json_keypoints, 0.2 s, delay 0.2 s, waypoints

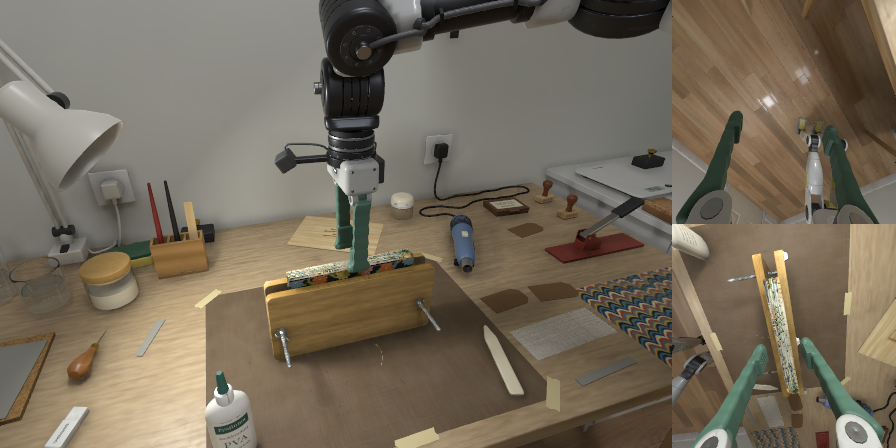R 710 -353 177, 0 -1 -100, 71 -70 0, 52. L 521 401 330, 0 0 -100, 0 -100 0, 124. Camera 475 117 517, 43 -76 -49, -88 -48 -2
{"right": {"points": [709.8, -352.5, 297.2, 683.9, -327.6, 177.1, 735.4, -378.6, 177.4]}, "left": {"points": [521.0, 401.1, 450.4, 521.1, 329.1, 330.5, 521.0, 473.1, 330.4]}}

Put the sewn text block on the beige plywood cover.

{"right": {"points": [709.6, -352.0, 270.3, 686.7, -329.6, 150.1, 733.1, -375.8, 150.5]}, "left": {"points": [521.1, 400.9, 450.3, 521.2, 328.9, 330.3, 521.1, 472.9, 330.3]}}
